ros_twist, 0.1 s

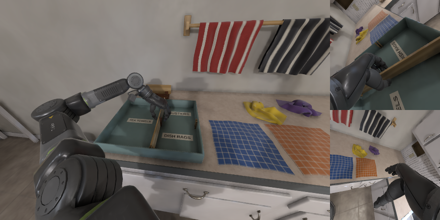R 416 -248 489, 0 0 -100, 100 0 0, 96, tips 15 -12 123, 21 106 124, 4 106 125, -13 107 122, -28 104 102. L 358 398 55, 0 -1 -100, -62 79 -1, 33, tips 15 -23 124, 20 -71 126, 4 -71 125, -13 -70 122, -28 -72 110. Base. Head 45 35. Camera 72 64 434, 56 58 -60, 71 -71 -3

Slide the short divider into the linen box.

right_twist: {linear: {x: 0.000, y: 0.000, z: 0.000}, angular: {x: 0.00, y: 0.00, z: 0.00}}
right_gripper: {position: 0.096}
right_thumb: {thumb_x: 0.000, thumb_y: 0.000, thumb_z: 0.000}
right_index: {index_x: 0.000, index_y: 0.000, index_z: 0.000}
right_middle: {middle_x: 0.000, middle_y: 0.000, middle_z: 0.000}
right_ring: {ring_x: 0.000, ring_y: 0.000, ring_z: 0.000}
right_little: {little_x: 0.000, little_y: 0.000, little_z: 0.000}
left_twist: {linear: {x: 0.000, y: 0.001, z: 0.080}, angular: {x: 0.00, y: 0.00, z: 0.00}}
left_gripper: {position: 0.033}
left_thumb: {thumb_x: 0.000, thumb_y: 0.000, thumb_z: 0.000}
left_index: {index_x: 0.000, index_y: 0.000, index_z: 0.000}
left_middle: {middle_x: 0.000, middle_y: 0.000, middle_z: 0.000}
left_ring: {ring_x: 0.000, ring_y: 0.000, ring_z: 0.000}
left_little: {little_x: 0.000, little_y: 0.000, little_z: 0.000}
cmd_vel: {linear: {x: 0.000, y: 0.000}, angular: {z: 0.00}}
head: {pan: 0.00, tilt: 0.00}
